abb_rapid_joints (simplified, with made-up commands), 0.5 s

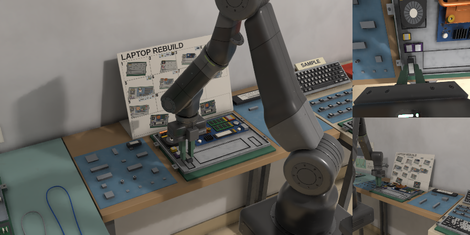R joints -32 36 107 0 38 30, 425 149 47, -1 0 -100, 3 -100 0, 17. Torso joints 433. Base. Camera -507 653 835, 76 -38 -52, -45 -89 -1
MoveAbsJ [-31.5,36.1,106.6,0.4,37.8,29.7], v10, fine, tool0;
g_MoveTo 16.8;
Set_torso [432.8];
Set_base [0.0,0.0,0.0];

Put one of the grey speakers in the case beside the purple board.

MoveAbsJ [-31.2,37.2,107.7,0.2,35.9,29.6], v30, fine, tool0;
g_MoveTo 0.0;
Set_base [-0.1,0.0,0.0];
